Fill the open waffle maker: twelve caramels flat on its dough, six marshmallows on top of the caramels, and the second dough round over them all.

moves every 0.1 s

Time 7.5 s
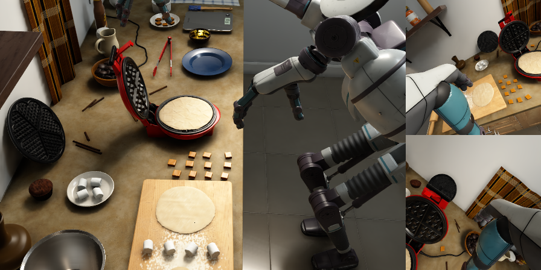C542 R457671574500600500400500492119t521486652i530630654m506630655e527665671 L541671455500600500600500507119t521514652i530370654m506370654e644674395

hold
Li499500500m500502500
Li497500500m500524498
Li494500500m500554482
Li493500499m502568454
Lm503550448
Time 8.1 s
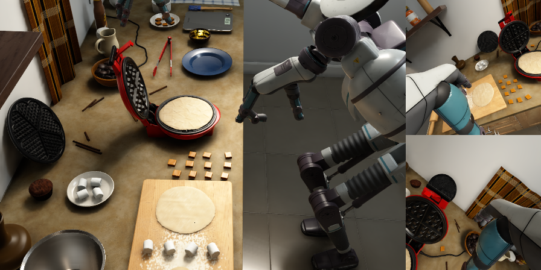C542 R457671575500600500400500492119t521486652i530630654m506630655e527665671 L541671455500600500600500507090t521514652i523373654m507434625e644674395

Lm502523461
hold
Lm500502492
Li499501500m500500494
L498501502t500497501i499504500
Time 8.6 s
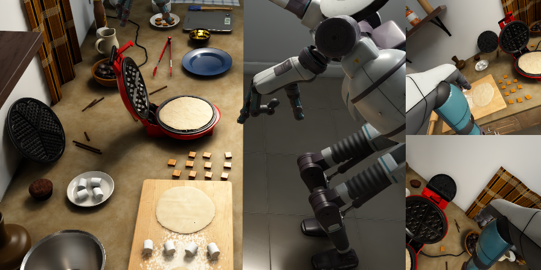C542 R457671575500600500400500492119t521486652i530630654m506630655e527665671 L541671455500600500600500507082t521514652i522377655m508446594e644674395

L495503505t500493501i500507500
L490510509500501500500t500490501i500507499
L484517514500502500500t500489501i500507499
L478527519500503500500t500490500i500507499
L473534523500504500500t500490500i500508500
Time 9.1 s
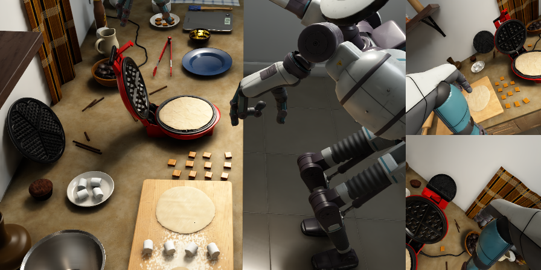C542 R457671575500600500400500492119t521486652i530630654m506630655e527665671 L533679462501600500600499504062t522499653i522389655m508445593e643668396

L471539525500504501500t500489500i500510500
L470540526500505501500t500489500i500511500
L470541526501505501500t500489500i500511500
L470541526501505501500t500490500i500511500
L470541526501506501500t500490500i501511500
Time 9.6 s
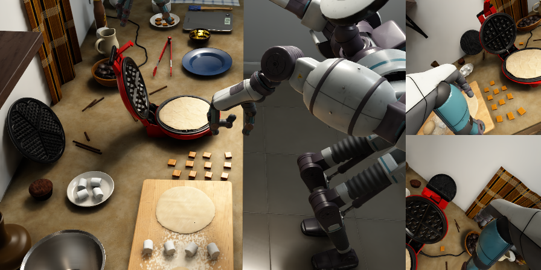C542 R457671575500600500400500492119t521486652i530630654m506630655e527665671 L518700475501600499600499496038t522483653i522405655m508445593e634655400

L470540527501506501500t500490500i501512500
L470540527501506501500t500490500i501511500
L470540526500505501500t500490500i500505500e460483514
L469541526500505502500t500490500i500504500e457486515
L470541526501505502500t500497499i500506499
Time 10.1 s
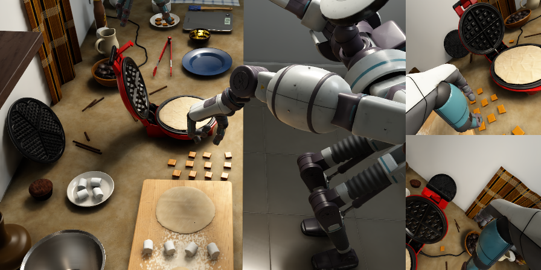C542 R457671575500600500400500492119t521486652i530630654m506630655e527665671 L503721489501600499599499486018t522469654i523417655m508445593e615643408

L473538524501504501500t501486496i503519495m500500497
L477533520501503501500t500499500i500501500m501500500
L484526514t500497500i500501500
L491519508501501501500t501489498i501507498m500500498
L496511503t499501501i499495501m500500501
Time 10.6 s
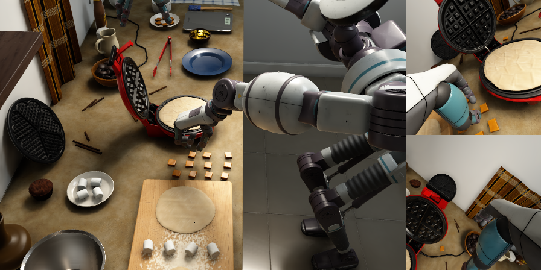C542 R457671575500600500400500492119t521486652i530630654m506630655e527665671 L494735497501600500598499482002t522459651i525429652m509445591e597640415

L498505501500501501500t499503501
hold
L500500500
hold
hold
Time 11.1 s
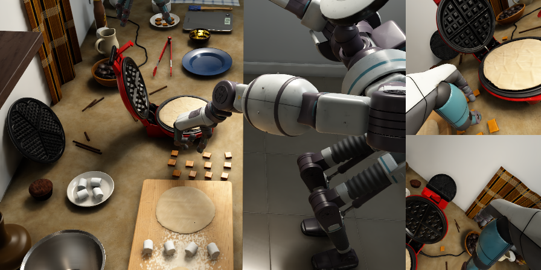C542 R457671575500600500400500492119t521486652i530630654m506630655e527665671 L494735497500600500598500481013t521465653i523419655m509445593e597641415

hold
L499499500
L496496501t500504500i499496500
L492494502t500505500
L484495503
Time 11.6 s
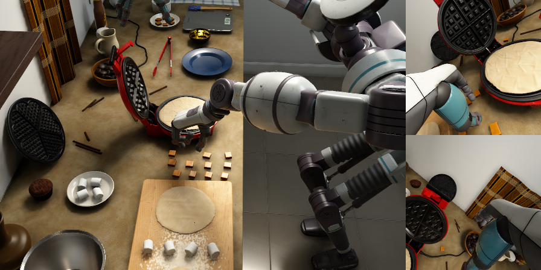C542 R457671574500600500400500492119t521486652i530630654m506630655e527665671 L492734497500600500598500481018t521469653i523415655m509445593e596640416

L477499505500499500500i500498500
L473501506
L474503505
L481506503
L489509502
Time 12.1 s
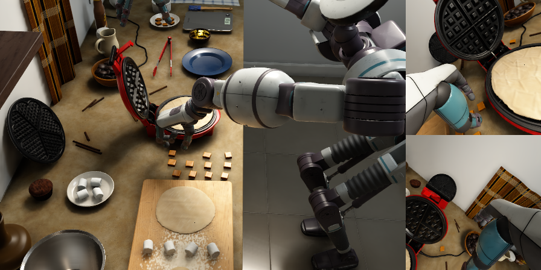C542 R457671575500600500400500492119t521486652i530630654m506630655e527665671 L480736499501600500598499482020t521470653i523414655m509445593e586637423

L496507500
L499503500
hold
hold
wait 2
L498501501500501500500
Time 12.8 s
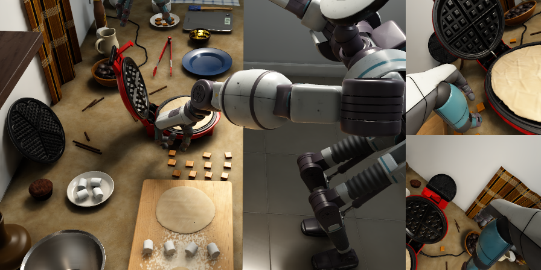C542 R457671575500600500400500492119t521486652i530630654m506630655e527665671 L479737500500600500598500482020t521470653i523414655m509445593e584638423

L496502502
L495503503500502500500
L496503504
L498503502
L499504500
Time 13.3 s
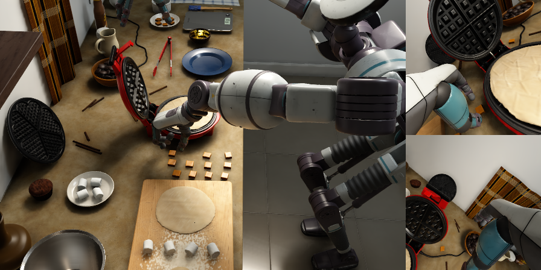C542 R457671575500600500400500492119t521486652i530630654m506630655e527665671 L478738501500600500598500480020t521470653i523414655m509445593e582638424

L500505499
L500506500
L500506500
L500506500
L500505500
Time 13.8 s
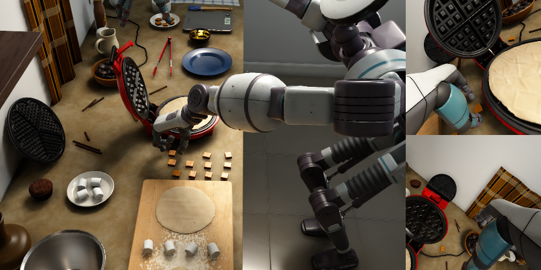C542 R457671575500600500400500492119t521486652i530630654m506630655e527665671 L478741501500600500598500480020t521470653i523414655m509445593e581639424

L500505500
L500505500
L500506500
L500506500
L500506500
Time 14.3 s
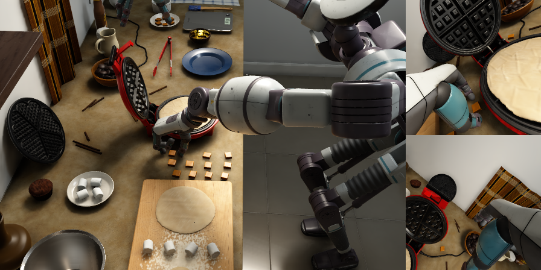C542 R457671575500600500400500492119t521486652i530630654m506630655e527665671 L477743501500600500598500480020t521470653i523414655m509445593e580640424

L500500500
hold
hold
hold
hold
hold
